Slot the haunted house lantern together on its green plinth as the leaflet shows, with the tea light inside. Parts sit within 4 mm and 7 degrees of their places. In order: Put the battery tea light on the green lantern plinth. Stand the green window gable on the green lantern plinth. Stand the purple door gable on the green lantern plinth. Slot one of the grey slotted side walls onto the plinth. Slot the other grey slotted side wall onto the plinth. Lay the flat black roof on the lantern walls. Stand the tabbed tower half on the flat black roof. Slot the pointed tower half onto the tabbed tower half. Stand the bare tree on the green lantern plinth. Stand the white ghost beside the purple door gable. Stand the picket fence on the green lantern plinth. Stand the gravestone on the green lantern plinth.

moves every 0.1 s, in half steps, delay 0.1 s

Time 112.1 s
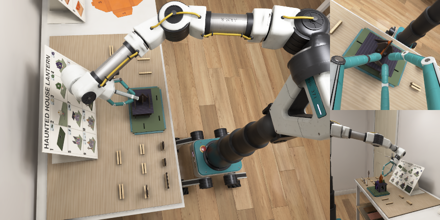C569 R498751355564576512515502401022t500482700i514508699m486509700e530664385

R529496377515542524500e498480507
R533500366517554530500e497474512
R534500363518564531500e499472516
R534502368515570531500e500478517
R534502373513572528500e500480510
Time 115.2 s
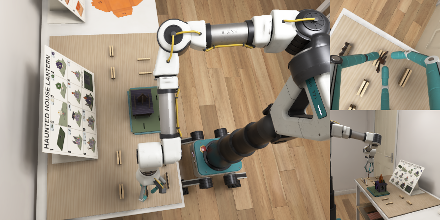C569 R516768262504594465401500487026t500481699i517510699m484510699e529665371

Rt500504500i496498500m503498500
Rt500504500i497498500m503498500
Rt500504500i497498500m503498500
Rt500504500i497498500m503498500
Rt500504500i497498500m503498500
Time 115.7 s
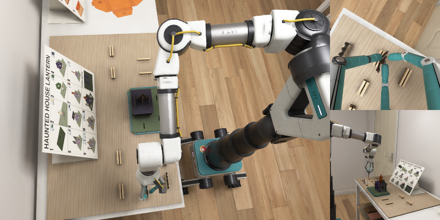C569 R516768262504594465401500487014t500487699i512507699m489507699e529665371

Rt500504500i496498500m503498500
Rt500504500i496498500m504498500
Rt500499500i496498500m504498500
Rt500499500i496497500m499500500
Ri496497500
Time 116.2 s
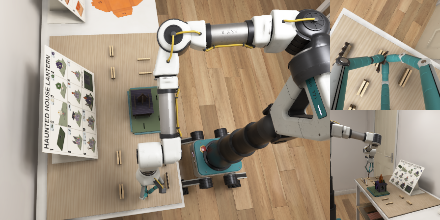C569 R516768262504594465401500487004t500491700i507505700m493505700e529665371

Rt500505498i497497498m504497498
Rt500510496i492494495m512493495
Rt500515495i486491493m518490493
Rt500514495i485490492m517490492
Rm516490493
